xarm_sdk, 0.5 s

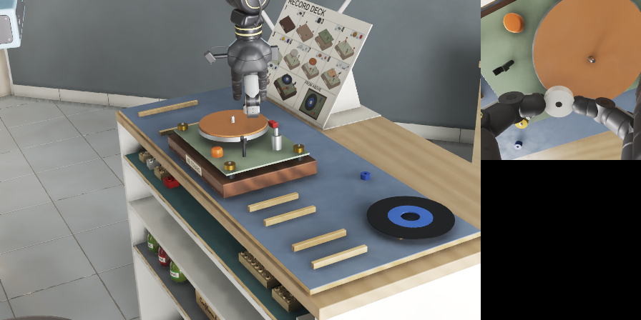R 662 -52 148, 1 2 -100, 19 98 2, 29, tips 0 -30 157, 30 105 172, 0 23 160, -30 94 176. Base. Camera 291 -1661 795, 19 89 -42, 97 -22 -4
arm.set_servo_cartesian([662.2, -51.9, 148.3, 178.9, 0.4, 169.2])
arm.set_gripper_position(163)
arm.move_thumb(0.0, -29.7, 157.5)
arm.move_index(30.3, 104.6, 172.5)
arm.move_middle(0.0, 22.7, 160.0)
arm.move_ring(-30.3, 94.0, 175.9)
base.move(0.0, 0.0, 0.0)

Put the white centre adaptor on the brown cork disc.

arm.set_servo_cartesian([626.5, -0.4, 121.5, 178.5, 0.1, 169.2])
arm.set_gripper_position(81)
arm.move_thumb(0.0, -24.0, 155.1)
arm.move_index(30.3, 108.6, 169.3)
arm.move_middle(0.0, 13.3, 156.3)
arm.move_ring(-30.3, 94.1, 175.8)
